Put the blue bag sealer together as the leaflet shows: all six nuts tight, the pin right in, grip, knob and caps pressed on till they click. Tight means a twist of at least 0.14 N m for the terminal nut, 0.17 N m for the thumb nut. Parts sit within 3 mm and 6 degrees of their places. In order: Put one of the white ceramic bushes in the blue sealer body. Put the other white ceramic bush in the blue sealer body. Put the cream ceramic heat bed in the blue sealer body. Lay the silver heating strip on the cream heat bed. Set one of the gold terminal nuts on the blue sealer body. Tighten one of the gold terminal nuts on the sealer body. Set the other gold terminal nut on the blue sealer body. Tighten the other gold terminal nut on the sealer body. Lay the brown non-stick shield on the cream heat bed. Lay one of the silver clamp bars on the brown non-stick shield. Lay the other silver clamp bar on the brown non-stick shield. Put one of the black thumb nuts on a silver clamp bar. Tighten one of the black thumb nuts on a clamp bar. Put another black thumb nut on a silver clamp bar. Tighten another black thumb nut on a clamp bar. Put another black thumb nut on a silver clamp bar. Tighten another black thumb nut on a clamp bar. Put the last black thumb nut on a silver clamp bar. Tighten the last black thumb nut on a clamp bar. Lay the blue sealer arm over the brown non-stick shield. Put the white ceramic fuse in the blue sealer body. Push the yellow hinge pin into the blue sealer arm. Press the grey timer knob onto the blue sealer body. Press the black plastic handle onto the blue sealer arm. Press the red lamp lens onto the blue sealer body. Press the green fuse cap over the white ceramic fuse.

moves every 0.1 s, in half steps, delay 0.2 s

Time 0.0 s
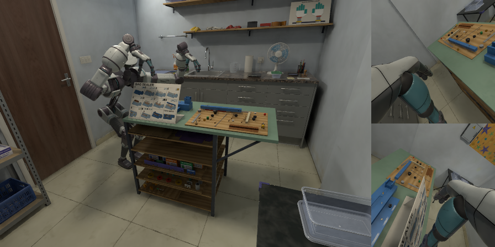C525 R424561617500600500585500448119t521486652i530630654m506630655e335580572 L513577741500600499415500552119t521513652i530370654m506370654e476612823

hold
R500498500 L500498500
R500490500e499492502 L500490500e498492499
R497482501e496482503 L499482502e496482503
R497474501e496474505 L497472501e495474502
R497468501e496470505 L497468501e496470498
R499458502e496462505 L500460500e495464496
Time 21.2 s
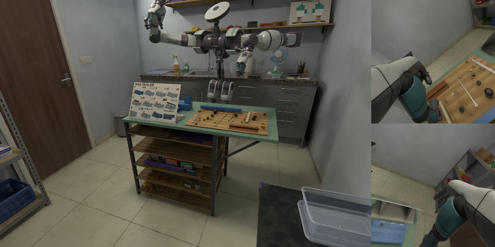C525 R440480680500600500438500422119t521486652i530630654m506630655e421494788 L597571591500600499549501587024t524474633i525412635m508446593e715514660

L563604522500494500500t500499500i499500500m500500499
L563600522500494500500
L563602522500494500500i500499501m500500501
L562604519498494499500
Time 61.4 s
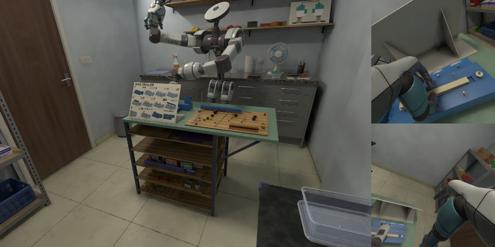C525 R440480680500600500438500422119t521486652i530630654m506630655e421494787 L459630661490599504529499596002t525459634i528429636m509445579e572552632

L500498500
L500496500
hold
hold
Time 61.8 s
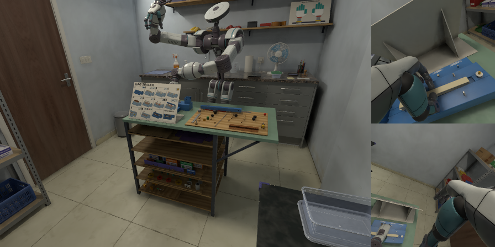C525 R440480680500600500438500422119t521486652i530630654m506630655e421494787 L459630662490599504529499596002t525459634i528429636m509445579e572552632

hold
L497500501501502503500
L495500502504502506500
L492500503507502508500
L492500503509502509500
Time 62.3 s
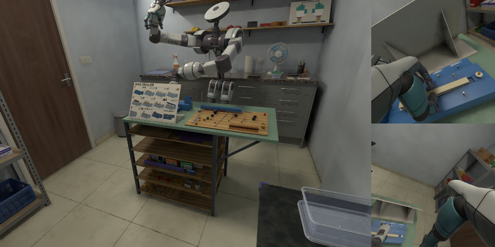C525 R440480680500600500438500422119t521486652i530630654m506630655e421494787 L459629662489599505529499596002t525459634i528429636m509445579e572552632

L492500503508502511500
L493502501505502509500
L497506501
L499508502
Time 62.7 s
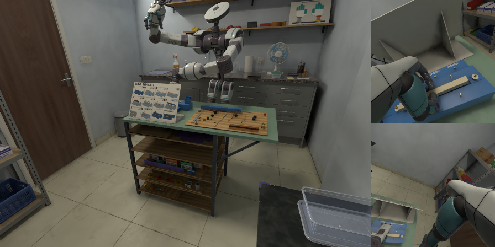C525 R440480680500600500438500422119t521486652i530630654m506630655e421494787 L457629662483598510531495595002t526459634i528429636m509445579e575554631

L499508502
L500500500
hold
hold
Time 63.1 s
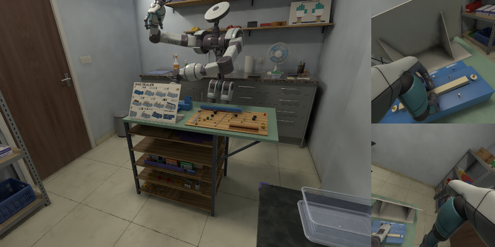C525 R440480680500600500438500422119t521486652i530630654m506630655e421494787 L456630663481598511531495595002t526459634i528429636m509445579e576555631

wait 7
L502502501
L501500503
hold
L498500504
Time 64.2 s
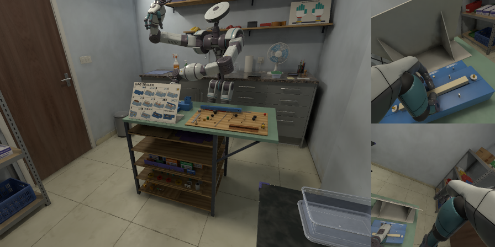C525 R440480680500600500438500422119t521486652i530630654m506630655e421494787 L456630663481598511531495595002t526459634i528429636m509445579e576555631

L497500501t501490495
L496500498
L497500496
L499500497
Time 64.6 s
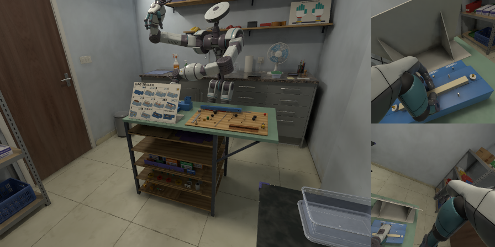C525 R440480680500600500438500422119t521486652i530630654m506630655e421494787 L456630663481598511531495595002t526459634i528429636m509445579e576555631

L502500496
L504500497
L503502499
L504502502
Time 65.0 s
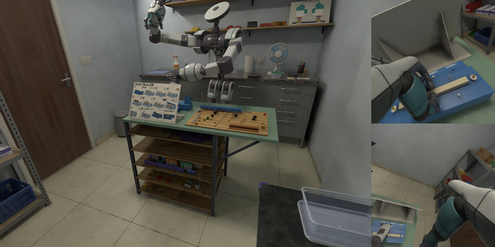C525 R440480680500600500438500422119t521486652i530630654m506630655e421494787 L456630662482598511531495595002t525459634i528429636m509445579e576555631

L503502504
hold
L500502504502500501500
hold
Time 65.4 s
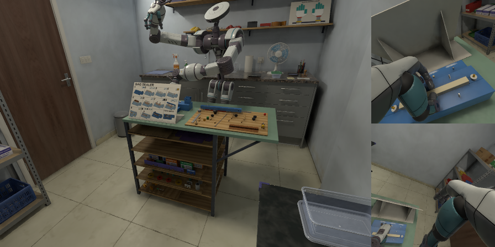C525 R440480680500600500438500422119t521486652i530630654m506630655e421494787 L456631663481598511531495595002t526459634i528429636m509445579e576555631

L499502502
hold
hold
L500498500
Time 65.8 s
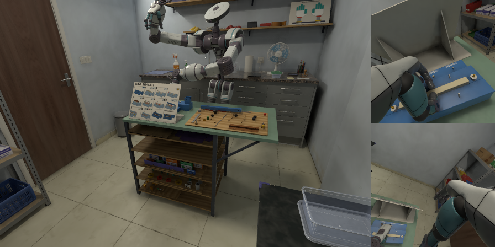C525 R440480680500600500438500422119t521486652i530630654m506630655e421494787 L456631663481598512531495595002t526459634i528429636m509445579e576556632

hold
L500500500t501491496i501508496
Lt500496498i500504498
Lt500501500i500499500
hold
Li500499500
Lt500502500i500496500m500501503
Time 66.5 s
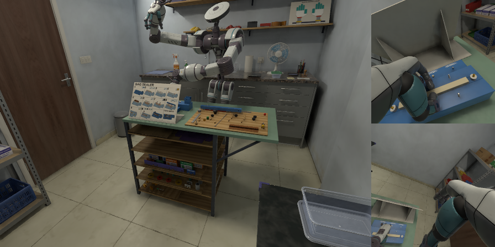C525 R440480680500600500438500422119t521486652i530630654m506630655e421494787 L456631663481598512531495595002t525459634i528429636m509445579e576556632

Lt499505499i499493499m500501507
Lt499507500i498491499m500502509
Lt499505499m500501509
Lt499501500i499497500m500500506
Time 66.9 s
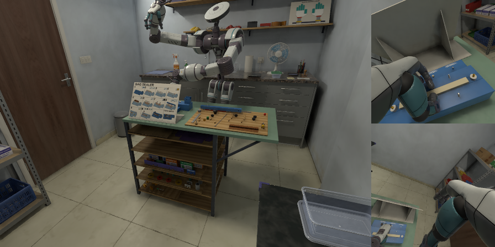C525 R440480680500600500438500422119t521486652i530630654m506630655e421494787 L456631663481597512531495595006t525462634i528425636m509446582e576556632

Lm500499504
L500484500
L500462500
L506432496498502499500e506462483
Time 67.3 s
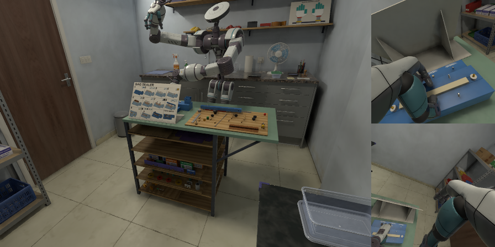C525 R440480680500600500438500422119t521486652i530630654m506630655e421494787 L456631663481598512531495595013t524465634i526419635m509446591e576556632

L515410487498506499500e519446474
L536410467498516499500e554438462
L563428444496528498500e596440454
L587464427496538500500e628454452
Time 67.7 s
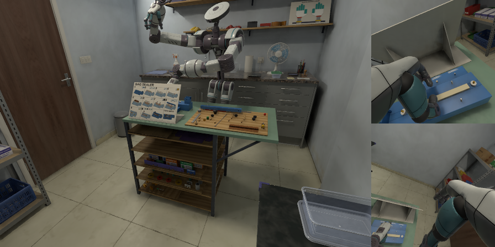C525 R440480680500600500438500422119t521486652i530630654m506630655e421494787 L458618662481598511533496594012t524465634i526419635m509446592e578549628

L596496418496542500500e646466461
L599520417494544499500e649476473
L597522416494544499500e646474485
L600528420496544500500e639474493
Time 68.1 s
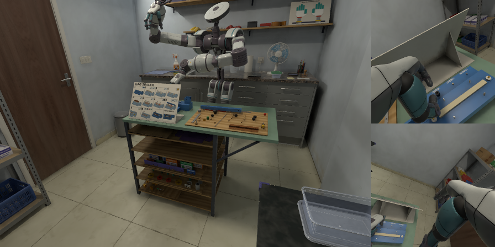C525 R440480680500600500438500422119t521486652i530630654m506630655e421494787 L477610646485598511559500581012t524465634i526419635m509446592e610537618

L598528419496544500500e630472499
L599526417496544500500e617466506
L599528417496542500500e602460510
L592526421496540500500
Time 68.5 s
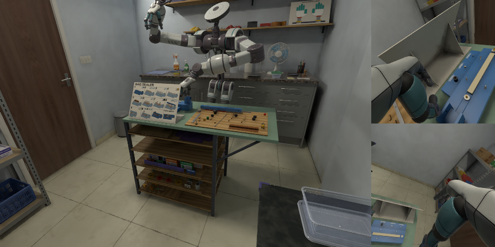C525 R440480680500600500438500422119t521486652i530630654m506630655e421494787 L494615631489599510579503561012t524465634i526419635m509446592e631533617

L586526429496538500500
L576522435496534500500e545456509
L567518441496530500500e527454504
L560516447498526499500
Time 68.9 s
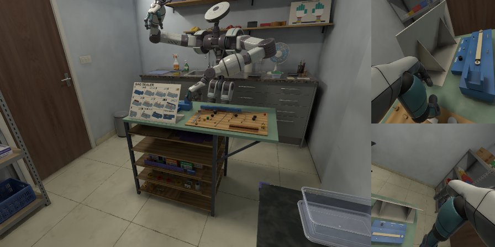C525 R440480680500600500438500422119t521486652i530630654m506630655e421494787 L514620615491599509594505535012t524465634i526419635m509446592e649525619

L558518450498524499500e533510510
L560516447496526500500e547546518
L567518446496528498500e548556521
L571522446496530498500e536546518
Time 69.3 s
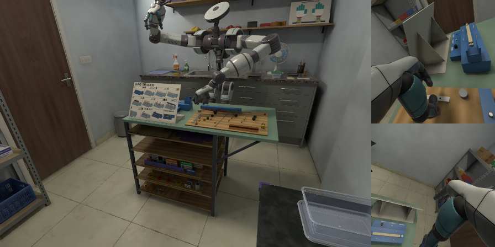C525 R440480680500600500438500422119t521486652i530630654m506630655e421494787 L527623603493599507599506515012t524465634i526419635m509446592e656520620

L578524436496534500500e527536513
L586524424494540499500e519532511
L587526427494540499500e507530508
L579522434496536500500e498522504
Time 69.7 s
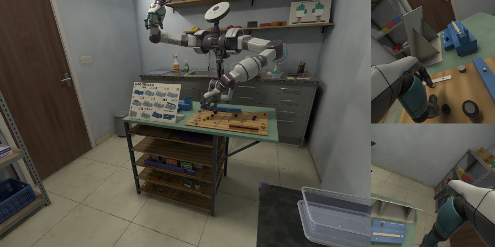C525 R440480680500600500438500422119t521486652i530630654m506630655e421494787 L542628591494600505600506492012t524465634i526419635m509446592e665530624

L560518451496526498500
L540514468496518498500
L518504482496510498500
L505502494499504497500
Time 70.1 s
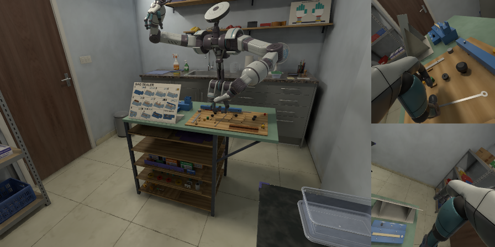C525 R440480680500600500438500422119t521486652i530630654m506630655e421494787 L559632577494600503594506467012t524465634i526419635m509446592e666536626

hold
hold
Lt500499500i500502500
Lt500495500i500505500
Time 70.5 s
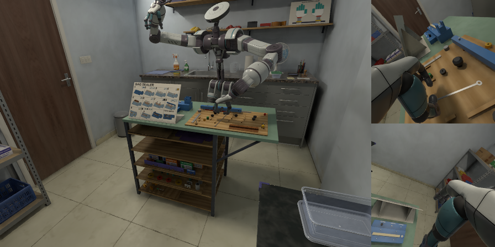C525 R440480680500600500438500422119t521486652i530630654m506630655e421494787 L561633575495600502593505463012t524465634i526419635m509446592e665536625

hold
hold
Lt500502499
Lt501500498i501504498m500500499
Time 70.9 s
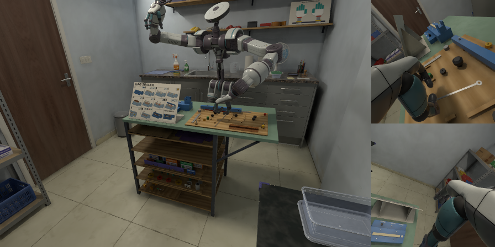C525 R440480680500600500438500422119t521486652i530630654m506630655e421494787 L561633575495600502593505463007t524461634i526423635m509446592e665536625

Lt500501500i500501500m499500501
hold
Lt500499501i500498501m500500501
Lt500498500i500499500
hold
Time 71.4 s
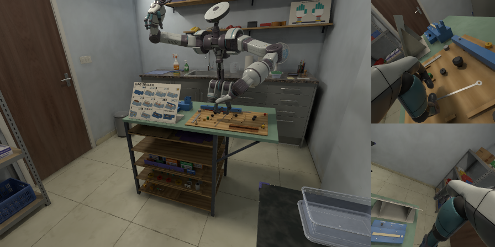C525 R440480680500600500438500422119t521486652i530630654m506630655e421494787 L561633575495600502593505463006t524462633i527424635m508446593e665536625

hold
L502518501
L501536503
L500552504
L499554502e485520499
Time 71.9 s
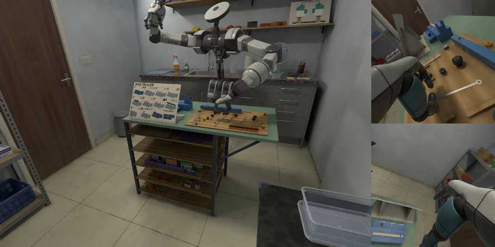C525 R440480680500600500438500422119t521486652i530630654m506630655e421494787 L561635575496600502593505463005t524460633i527424635m509446593e664537625

L501546503500498500500
L499528502
L502512501
hold
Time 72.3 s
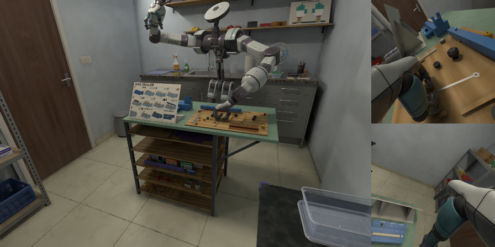C525 R440480680500600500438500422119t521486652i530630654m506630655e421494787 L561645575495600502593505464005t524460633i527424635m509446593e661541625

Lt500500501
hold
Lt500499501i500501501
Lt500496501i500504501
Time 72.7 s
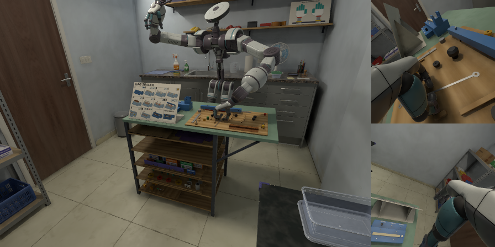C525 R440480680500600500438500422119t521486652i530630654m506630655e421494787 L561646575495600502593505464004t524460633i527424635m509446593e661542625

hold
Lt500495500i501505500
L503508499t500496500i501505500
Li501505500
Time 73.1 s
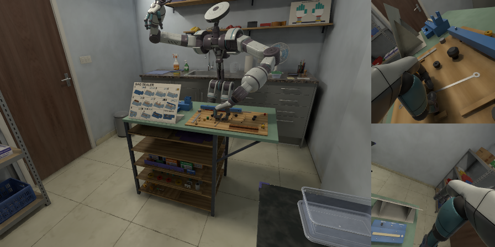C525 R440480681500600500438500422119t521486652i530630654m506630655e421494787 L561645575495600502593505464000t524457634i527426636m509446593e661542625

Lt500497500i500505500
Lt500496500i500505500
Li500504500
Lt500496500
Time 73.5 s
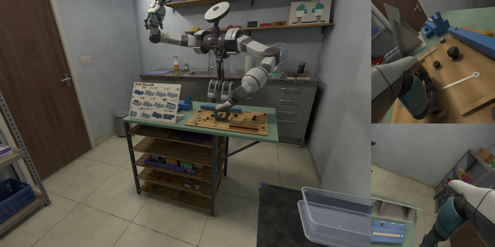C525 R440480680500600500438500422119t521486652i530630654m506630655e421494787 L561645575495600502593505464000t524454633i527432635m509446593e661542625

Lt500499499i500501500
Lt501497498i501503499m500500497
Li501503498m500501496
Lm500501496
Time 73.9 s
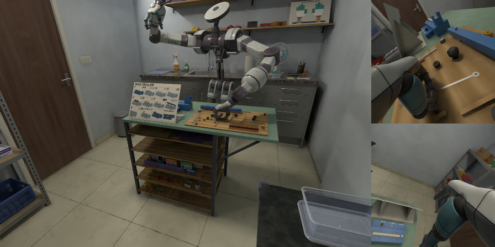C525 R440480681500600500438500422119t521486652i530630654m506630655e421494787 L561645575495600502593505464000t524453634i528433635m509446593e661542625

Li500503499m500500496
Lm500500496
hold
Lm500500496
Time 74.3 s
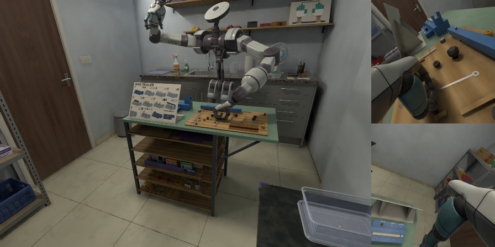C525 R440480680500600500438500422119t521486652i530630654m506630655e421494787 L561645575495600502593505464000t524453633i528433635m509446587e661542625

L503498499
L503490499
L500484500m500499498
L500480500
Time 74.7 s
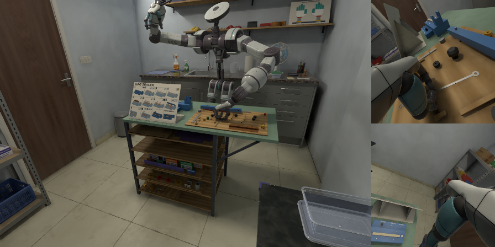C525 R440480680500600500438500422119t521486652i530630654m506630655e421494787 L561645575495600502593505464000t524453633i528433635m509446583e661542625

L499480502
L500482500
hold
hold
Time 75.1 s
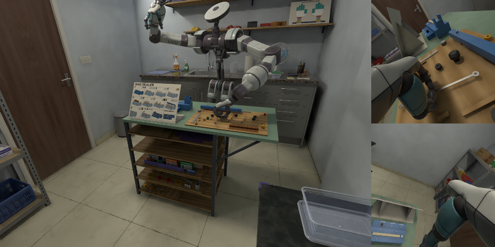C525 R440480680500600500438500422119t521486652i530630654m506630655e421494787 L561641575495600502593505464000t524453633i528433635m509445581e663540625

L500502500
hold
L500498500
L500488500
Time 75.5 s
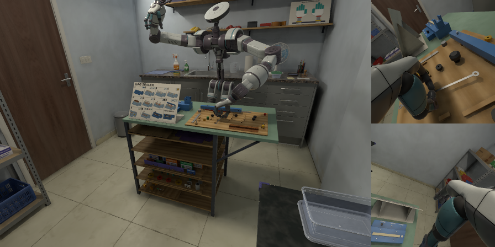C525 R440480680500600500438500422119t521486652i530630654m506630655e421494787 L561640575495600502593505464000t524453633i528433635m509445581e663540625

L500476500
L499466502e509478500
L493464505500498500500
L471462515500488500500
